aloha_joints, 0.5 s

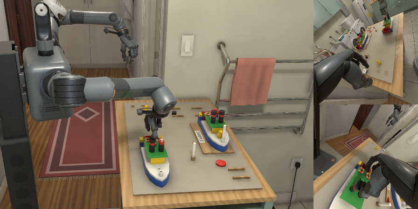R joints 71 117 -75 126 141 -60 -70, 404 -323 1022, 0 0 -100, 16 99 0, 20, tips 17 20 111, 26 70 109, 6 43 75, -13 40 66. L joints 114 106 -103 116 132 -61 -36, 500 296 1130, -2 0 -100, -50 87 1, 19, tips 16 -22 124, 26 -71 125, 6 -44 75, -13 -40 66. Torso joints 663. Base. Camera -43 -1426 1711, 35 83 -42, 93 -37 4
[1.989, 1.845, -1.793, 2.022, 2.298, -1.065, -0.621, 0.20, 0.016, -0.022, 0.124, 0.026, -0.071, 0.125, 0.006, -0.044, 0.075, -0.013, -0.040, 0.066, 1.242, 2.035, -1.317, 2.201, 2.457, -1.048, -1.215, 0.21, 0.017, 0.020, 0.111, 0.026, 0.070, 0.109, 0.006, 0.043, 0.075, -0.013, 0.040, 0.066, 0.663, 0.000, 0.000, 0.000]

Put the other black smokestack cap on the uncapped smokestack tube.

[1.989, 1.846, -1.793, 2.024, 2.297, -1.064, -0.621, 0.20, 0.016, -0.021, 0.124, 0.025, -0.071, 0.125, 0.006, -0.044, 0.075, -0.013, -0.040, 0.067, 1.246, 2.044, -1.314, 2.198, 2.473, -1.056, -1.224, 0.18, 0.017, 0.023, 0.107, 0.026, 0.070, 0.109, 0.006, 0.043, 0.075, -0.013, 0.040, 0.066, 0.664, 0.000, 0.000, 0.000]
